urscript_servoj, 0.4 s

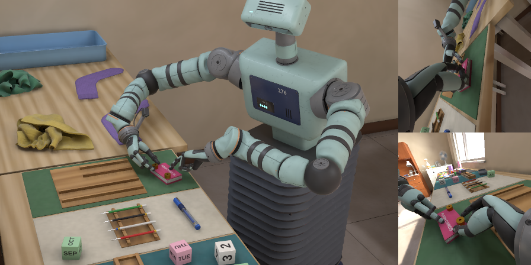R joints 40 67 -30 105 133 -52 21, 497 -164 28, -37 73 -57, 89 45 0, 16, tips 13 19 105, 13 58 106, 6 37 62. L joints 81 42 -74 122 45 -58 52, 460 -70 12, 32 -17 -93, -29 92 -27, 0, tips 28 -65 80, 24 -93 102, 5 -34 53. Torso joints 126. Base. Camera 1491 948 868, -66 -61 -44, -70 72 4
servoj([0.6988, 1.1742, -0.5185, 1.8329, 2.3165, -0.9127, 0.3627]) # right
rq_move(205) # right
set_thumb([0.013, 0.019, 0.105]) # right
set_index([0.013, 0.058, 0.106]) # right
set_middle([0.006, 0.037, 0.062]) # right
servoj([1.4195, 0.7279, -1.2926, 2.1208, 0.7880, -1.0111, 0.9118]) # left
rq_move(255) # left
set_thumb([0.028, -0.065, 0.080]) # left
set_index([0.024, -0.093, 0.102]) # left
set_middle([0.005, -0.034, 0.053]) # left
set_torso([0.126])
set_base([0.000, 0.000, 0.0000])

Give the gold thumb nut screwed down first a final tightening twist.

servoj([0.7073, 1.1623, -0.5162, 1.8119, 2.3394, -0.9452, 0.3433]) # right
rq_move(209) # right
set_thumb([0.009, 0.021, 0.105]) # right
set_index([0.013, 0.055, 0.106]) # right
servoj([1.4447, 0.7080, -1.3262, 2.0901, 0.8349, -1.0454, 0.8996]) # left
set_index([0.024, -0.059, 0.106]) # left
set_torso([0.125])
set_base([0.000, 0.000, -0.0001])
